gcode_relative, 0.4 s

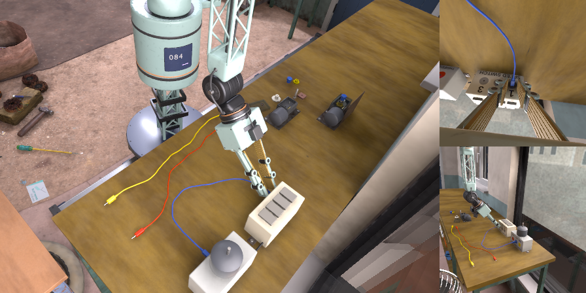R 831 17 65, 61 24 -76, -36 93 0, 28. Base. Camera 1215 -423 885, -54 35 -77, 43 90 11

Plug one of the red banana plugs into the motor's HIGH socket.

G91 G1 X-6.0 Y-4.7 Z7.1 A0.0 B0.0 C-0.5 S28.3
